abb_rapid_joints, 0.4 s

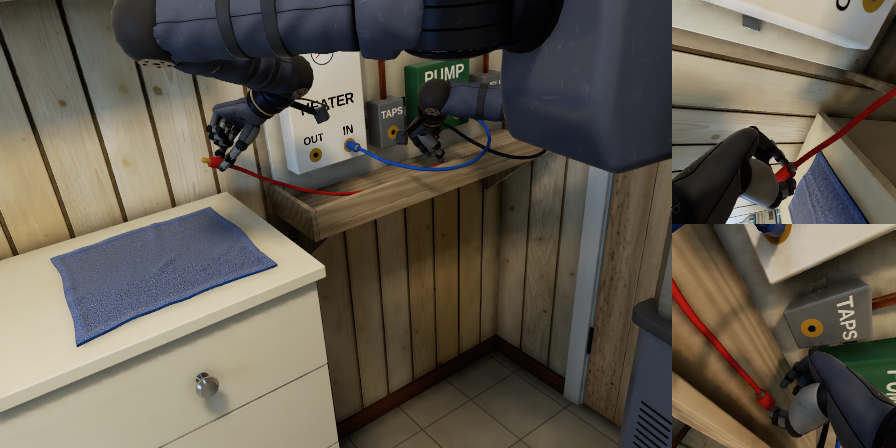R joints 41 8 -52 74 -9 -80 30, 641 -105 46, 10 -49 -86, 99 15 4, 17, tips 15 25 124, 15 69 126, 6 44 74, -10 40 66, -21 39 59. L joints 93 56 -115 107 29 -83 62, 566 402 169, -2 64 -76, -99 -13 -8, 7, tips 14 -31 124, 15 -63 125, 7 -45 63, -10 -43 56, -22 -41 51. Torso joints 759. Base. Camera -405 546 482, 84 -31 -44, -39 -92 -10
T_ROB_R: MoveAbsJ [41.4,7.7,-52.4,74.3,-9.3,-80.1,29.7], vmax, fine, tool0;
T_ROB_R: g_MoveTo 16.7;
T_ROB_R: Set_thumb [14.8,24.6,124.2];
T_ROB_R: Set_index [14.9,68.9,125.6];
T_ROB_R: Set_middle [6.2,43.6,74.3];
T_ROB_R: Set_ring [-9.6,40.1,65.8];
T_ROB_R: Set_little [-21.5,39.0,59.3];
T_ROB_L: MoveAbsJ [92.6,55.7,-115.1,106.7,28.8,-83.2,61.9], vmax, fine, tool0;
T_ROB_L: g_MoveTo 7.4;
T_ROB_L: Set_thumb [14.5,-31.3,123.9];
T_ROB_L: Set_index [15.3,-62.5,125.3];
T_ROB_L: Set_middle [6.8,-44.9,62.8];
T_ROB_L: Set_ring [-10.4,-43.3,55.9];
T_ROB_L: Set_little [-21.9,-41.5,50.8];
Set_torso [758.5];
Set_base [0.0,0.0,0.0];

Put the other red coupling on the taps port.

T_ROB_R: MoveAbsJ [39.9,6.6,-53.1,70.2,-11.4,-77.0,32.5], vmax, fine, tool0;
T_ROB_R: g_MoveTo 9.4;
T_ROB_R: Set_thumb [14.8,29.6,124.2];
T_ROB_R: Set_index [14.9,62.8,125.6];
T_ROB_R: Set_middle [6.1,43.5,73.9];
T_ROB_R: Set_ring [-9.7,40.0,65.8];
T_ROB_R: Set_little [-21.2,39.0,58.9];
T_ROB_L: MoveAbsJ [92.6,55.7,-115.1,106.8,28.9,-83.3,61.9], vmax, fine, tool0;
T_ROB_L: g_MoveTo 0.0;
T_ROB_L: Set_thumb [15.5,-39.5,121.9];
T_ROB_L: Set_index [16.4,-54.8,122.9];
T_ROB_L: Set_middle [6.8,-45.0,62.7];
T_ROB_L: Set_ring [-10.6,-43.5,55.8];
T_ROB_L: Set_little [-21.4,-41.3,51.2];
